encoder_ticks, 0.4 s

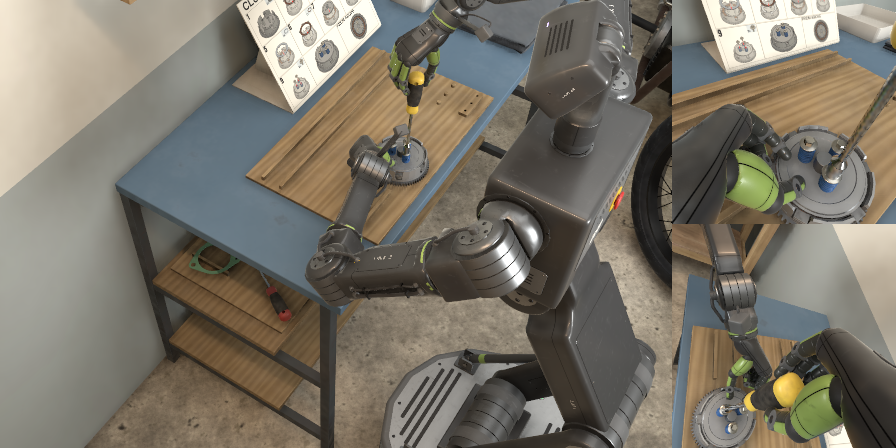R joints 106 72 -99 122 103 -56 -11, 403 -212 274, 1 -1 -100, 52 85 0, 30, tips 14 22 124, 22 68 126, 4 65 126, -13 64 122, -28 66 110. L joints 52 11 -84 85 -146 35 -101, 441 -182 57, -21 -61 -76, -94 33 -1, 10, tips 19 -28 124, 17 -63 125, 7 -44 73, -10 -41 65, -21 -39 59. Torso joints 466. Base. Camera -167 980 1434, 34 -53 -78, -84 -55 1
3253,2866,922,3431,3222,1409,1925,30,14,22,124,22,68,126,4,65,126,-13,64,122,-28,66,110,2638,2169,1096,3012,381,2442,897,10,19,-28,124,17,-63,125,7,-44,73,-10,-41,65,-21,-39,59,466,0,0,2048

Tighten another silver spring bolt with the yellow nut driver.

3307,2843,883,3577,2861,1313,2626,12,16,41,120,21,58,123,4,61,124,-13,61,122,-28,64,110,2635,2167,1090,3001,383,2443,894,13,16,-27,124,16,-66,125,7,-44,72,-10,-41,64,-21,-39,58,466,0,0,2048
